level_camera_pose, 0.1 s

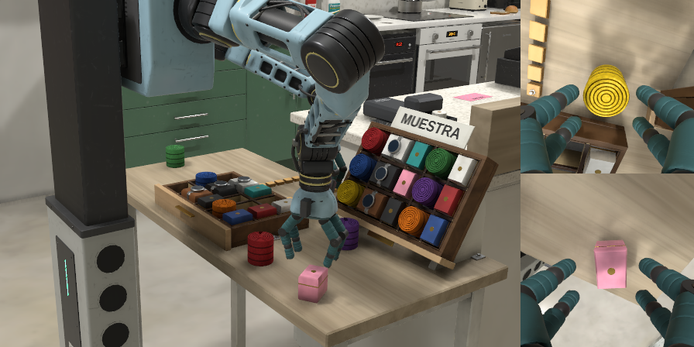R 105 573 1235, -1 100 0, 89 0 -45, 60, tips 19 -38 131, 19 38 131, -19 38 131, -19 -38 131. L 156 576 1659, 0 100 0, 76 0 -65, 54, tips 18 36 131, 19 -35 131, -19 -35 131, -19 35 131. Base. Camera 662, 0 32 95, 100 -1 0
R526643559499600500589500455060t500500500i500500500m500500500r500500500 L539644665500600500576500435054t500500500i500500500m500500500r500500500 B500500500

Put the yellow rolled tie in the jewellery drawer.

R527644557499600500591500458060t500501500r500501500 L539644665500600500576500435055
